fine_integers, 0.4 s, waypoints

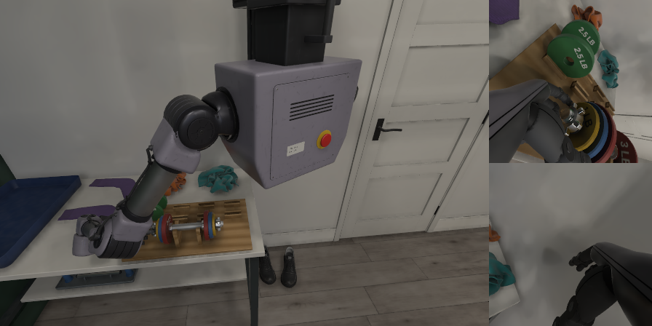R 498 -312 1232, 22 -6 -97, 97 11 21, 96, tips 15 -12 123, 26 105 124, 5 106 125, -16 106 122, -40 102 103. L 336 355 898, -35 -93 -8, -74 22 64, 53, tips 15 -1 124, 25 -96 125, 5 -43 74, -11 -40 66, -27 -38 59. Base. Camera -424 364 1590, 75 -43 -51, -51 -86 -2
49827,-31192,123157,19659,21791,1573,9600,1500,-1208,12305,2592,10546,12443,500,10636,12531,-1610,10622,12173,-3973,10204,10317,33645,35475,89770,13598,-9606,3935,5338,1506,-122,12421,2499,-9586,12509,500,-4335,7410,-1128,-3971,6577,-2709,-3784,5948,0,0,0

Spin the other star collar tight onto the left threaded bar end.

49841,-31198,123159,19657,21789,1569,9600,1499,-1201,12307,2591,10539,12445,500,10631,12533,-1610,10615,12175,-3972,10200,10320,33179,35690,92187,13587,-9616,3954,5198,1514,-121,12421,2495,-9197,12579,500,-4336,7420,-1148,-4011,6535,-2711,-3784,5956,5,7,1
